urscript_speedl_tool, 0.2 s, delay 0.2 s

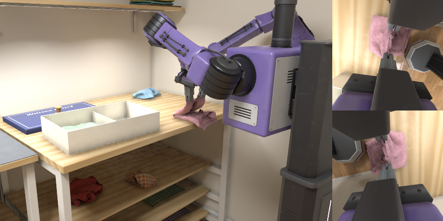R 176 342 1502, -27 96 -8, -71 -14 69, 4. L 112 342 1439, 8 96 26, 71 13 -70, 4. Base. Camera 455, 0 27 96, 100 -1 0

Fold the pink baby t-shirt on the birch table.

speedl(in_tool([0.000, 0.000, 0.000, 0.00, 0.00, 0.00]), a=5) # right
rq_move(255) # right
speedl(in_tool([0.000, 0.000, 0.000, 0.00, 0.00, 0.00]), a=5) # left
rq_move(240) # left
set_base([0.000, 0.000, 0.00])
